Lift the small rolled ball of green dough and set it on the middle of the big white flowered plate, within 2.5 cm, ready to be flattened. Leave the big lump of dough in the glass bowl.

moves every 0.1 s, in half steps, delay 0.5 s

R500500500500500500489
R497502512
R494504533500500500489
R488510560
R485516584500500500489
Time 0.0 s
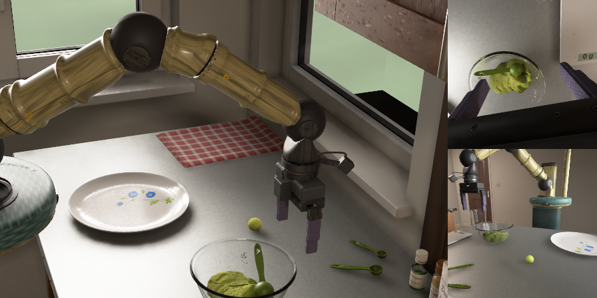C527 R539690543500600499536499407110e469596538

R483518598
R481518603500500500489
R481518603
R483518602
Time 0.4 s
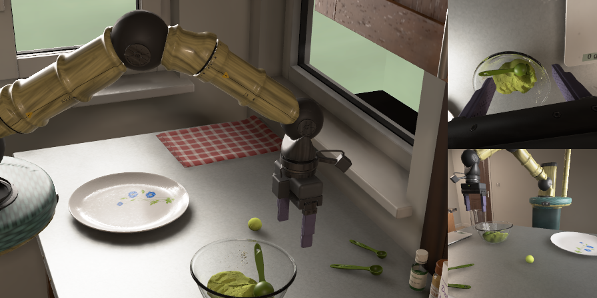C527 R538692549500600499536499407088e469595542

R483520600
R481520603
R481520603
R483522600
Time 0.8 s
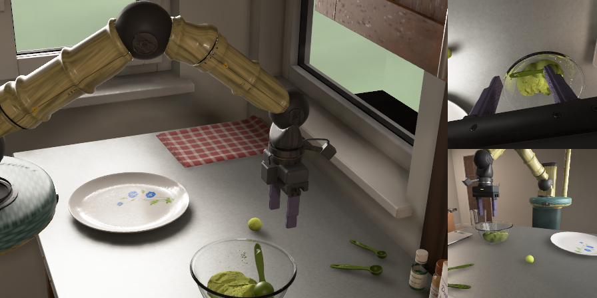C527 R534696571501600499536499407066e470594554

R483530598
R482536596502500502500
R483548586
R488558574
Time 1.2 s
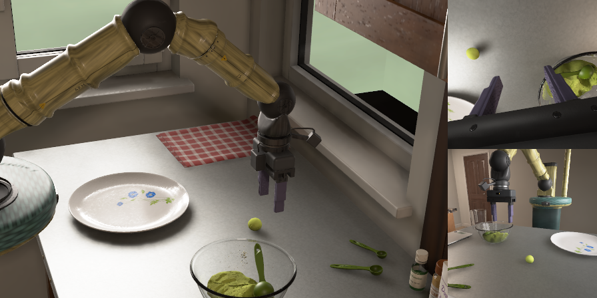C527 R530700594501600499536499407066e470597568

R491558551
R495548527
R497530510
hold
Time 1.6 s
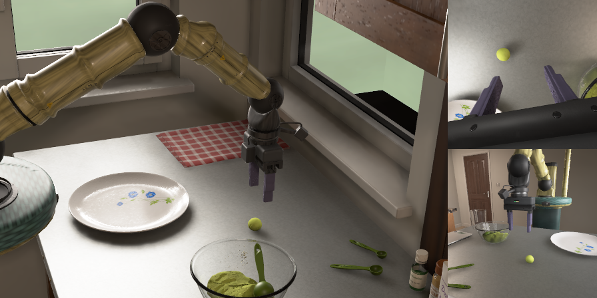C527 R526708614500600500536500407066e471604581

hold
hold
R502502500
R502516500
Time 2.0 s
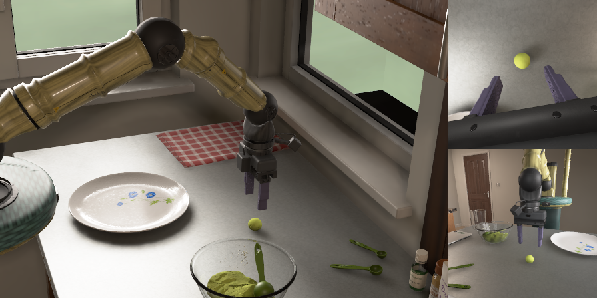C527 R525719622500600500536500407066e473612587

R502534498
R504548498e514534498
R504552498e514538500
R502548498e512536503
R500540500
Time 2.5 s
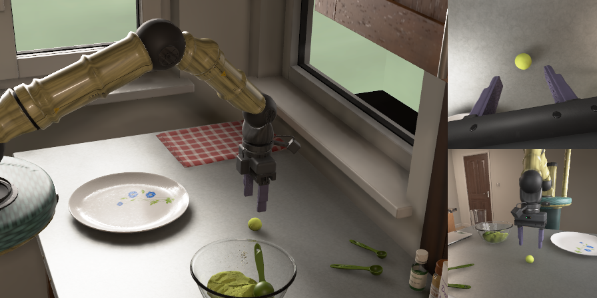C527 R525720622500600500536500407066e474613587

R500528500
R500520500
hold
R498502500
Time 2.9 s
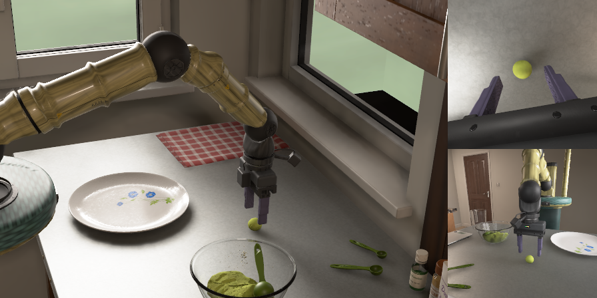C527 R526730621500600500536500407066e476621588

R498500500500500500463
hold
hold
R500498500
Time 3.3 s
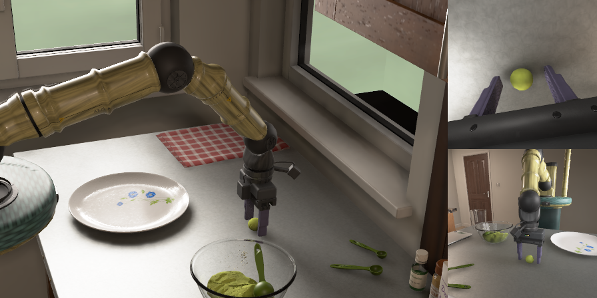C527 R526736621500600500536500407066e477625588

hold
hold
hold
R500486500
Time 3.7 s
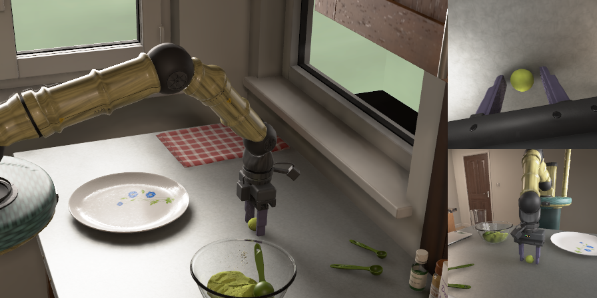C527 R525736621500600500536500407032e477625588

R500470500
R494450501
R490438503
R486444503
R486460503
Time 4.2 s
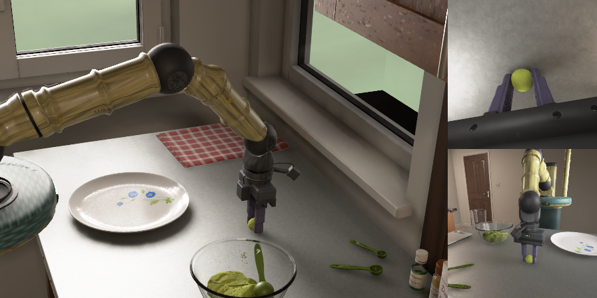C527 R526735621500600500536500407029e477624588

R490478503
hold
hold
hold
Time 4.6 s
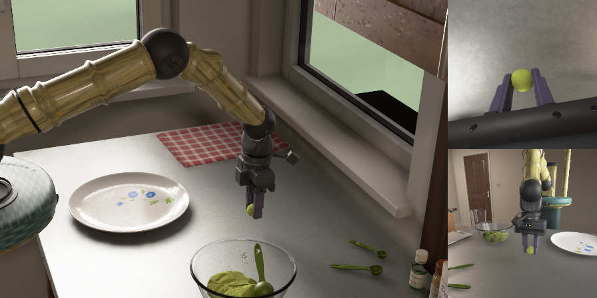C527 R524724622500600500536500407029e474615587

R480500504
R457498513
R432496521
R412498528
R405498530
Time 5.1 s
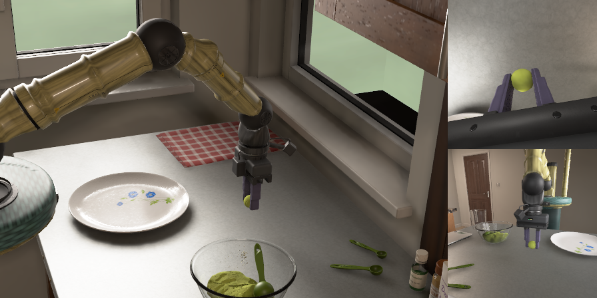C527 R523721622500600500536500407029e473612587

R401496531498500500500
R401496529
R401498529
R403498529
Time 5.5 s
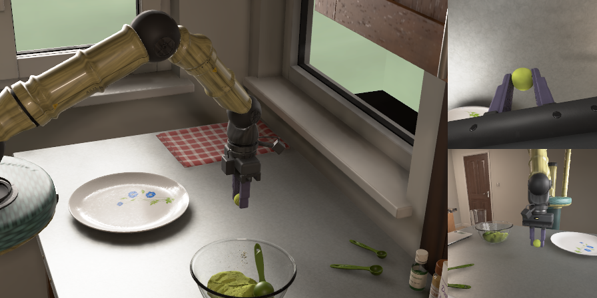C527 R512721626500600500536500407029e468605591

R401498531
R401498531
R403498529
R405506528
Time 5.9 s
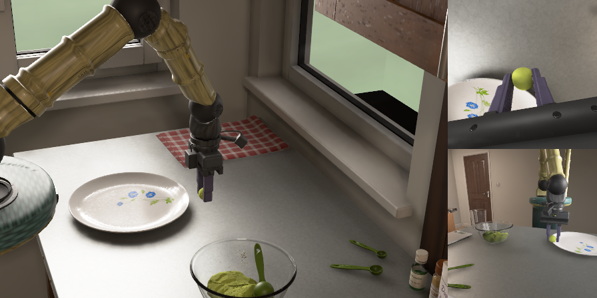C527 R490720632500600500536500407029e457597600

R410516528
R426532522
R447544514
R469548509
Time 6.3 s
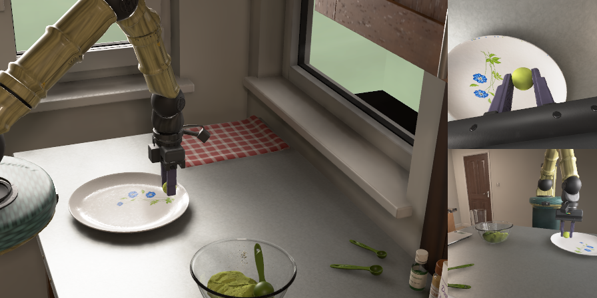C527 R469720639500600500536500407029e446592608

R486544503
R496534500
R500524500
R500512500
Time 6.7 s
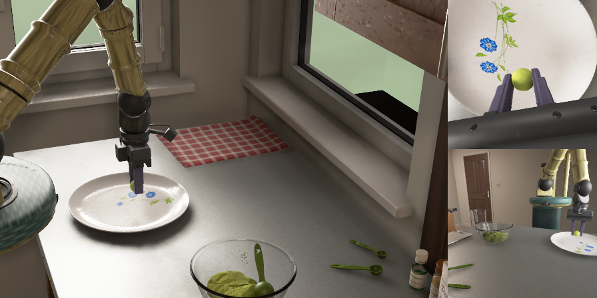C527 R451725644500600500536500407029e437595618

hold
hold
R500500500500500500531
hold
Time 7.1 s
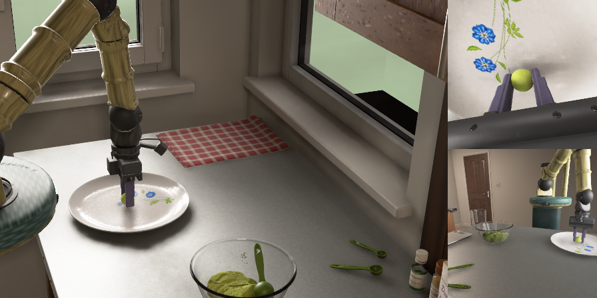C527 R449734645500600500536500407029e438601623

hold
hold
R500496500
R500486500
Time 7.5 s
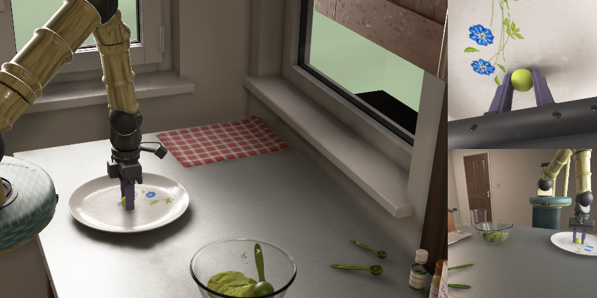C527 R449735645500600500536500407039e438601623

R500470500
R500448500
R498430498
R498420498
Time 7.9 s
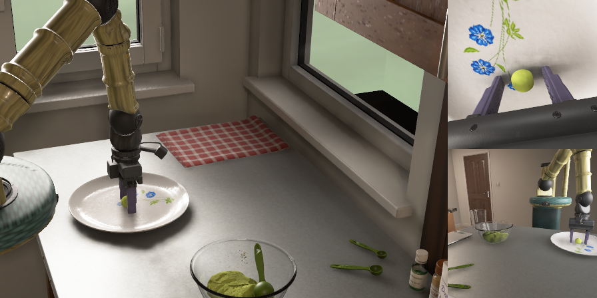C527 R449735645500600500536500407060e438601623

R500422500e483444456
R500438500e488458463
R502456500e491472475
R500478500e495486489
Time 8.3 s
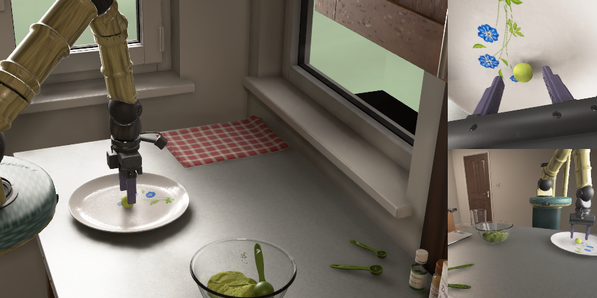C527 R449724645500600500536500407060e435593618

Re500496496
hold
R500500500
hold
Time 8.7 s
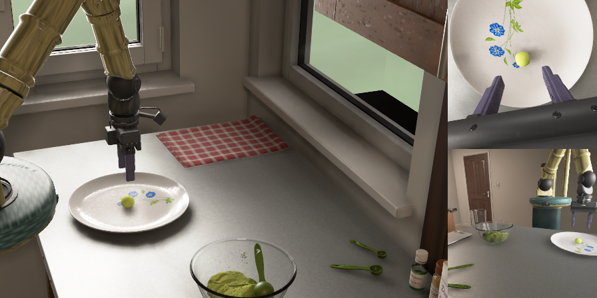C527 R449711645500600500536500407060e432583610

hold
hold
hold
hold
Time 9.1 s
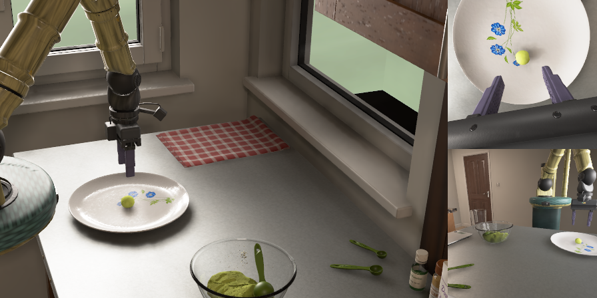C527 R449710645500600500536500407060e432583610

hold
hold
hold
hold
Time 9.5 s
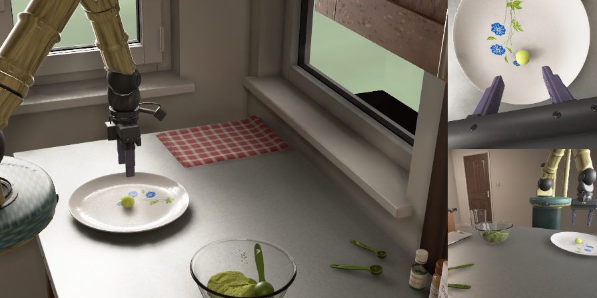C527 R449710645500600500536500407060e432583610

hold
hold
hold
hold
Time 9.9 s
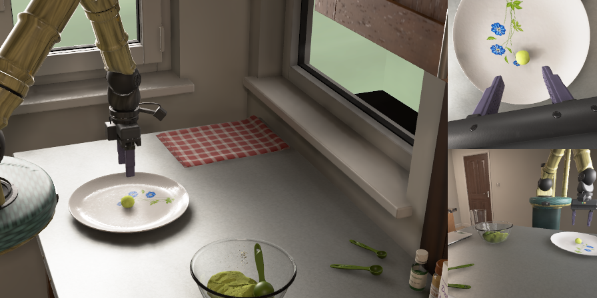C527 R449710645500600500536500407060e432583610

done
